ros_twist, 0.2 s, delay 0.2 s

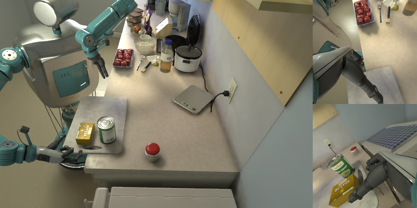R 582 -233 66, -18 91 -37, 98 14 -13, 66, tips 16 -20 120, 21 42 64, 4 80 125. L 347 95 146, 58 3 -82, 76 -39 52, 74, tips 17 28 116, 21 -42 63, 4 -80 125. Camera 1127 -384 760, -48 57 -67, 72 69 7

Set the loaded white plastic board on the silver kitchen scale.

right_twist: {linear: {x: -0.006, y: -0.004, z: -0.018}, angular: {x: 0.00, y: 0.00, z: 0.04}}
right_gripper: {position: 0.066}
right_thumb: {thumb_x: 0.000, thumb_y: 0.000, thumb_z: 0.000}
right_index: {index_x: 0.000, index_y: 0.000, index_z: 0.000}
right_middle: {middle_x: 0.000, middle_y: 0.000, middle_z: 0.000}
left_twist: {linear: {x: -0.029, y: -0.045, z: -0.109}, angular: {x: 0.00, y: 0.00, z: 0.00}}
left_gripper: {position: 0.074}
left_thumb: {thumb_x: 0.000, thumb_y: 0.000, thumb_z: 0.000}
left_index: {index_x: 0.000, index_y: 0.000, index_z: 0.000}
left_middle: {middle_x: 0.000, middle_y: 0.000, middle_z: 0.000}
